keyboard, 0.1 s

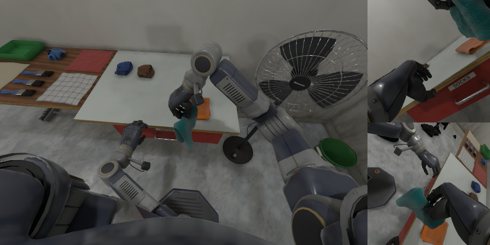R 5 431 310, 28 96 -2, -96 28 8, 4, tips 16 40 123, 21 60 126, 3 58 126, -13 53 121, -28 54 109. L -189 569 315, 10 79 60, -13 61 -78, 32, tips 15 -23 124, 21 -70 125, 4 -70 125, -12 -71 122, -27 -73 110. Base. Head 5 57. Camera 1432, 0 84 54, 100 0 0

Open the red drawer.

R> x4 L> d6 f8 s1 i1
